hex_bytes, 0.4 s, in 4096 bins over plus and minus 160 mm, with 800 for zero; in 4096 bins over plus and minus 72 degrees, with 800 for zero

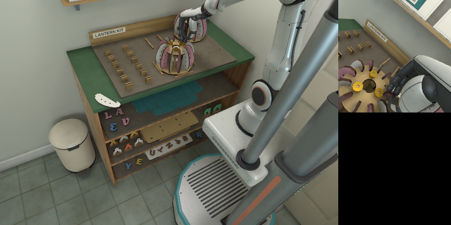R 133 684 1132, -5 100 3, -67 -5 74, 11, tips 22 49 175, 34 80 178, 10 81 178, -14 61 80, -32 59 72. Base. Camera 1699, 5 75 65, 100 -7 0

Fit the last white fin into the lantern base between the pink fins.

80E8145EB800800800EDA7F182A80D80081980080080C8007F47D687880B7E6837800800800
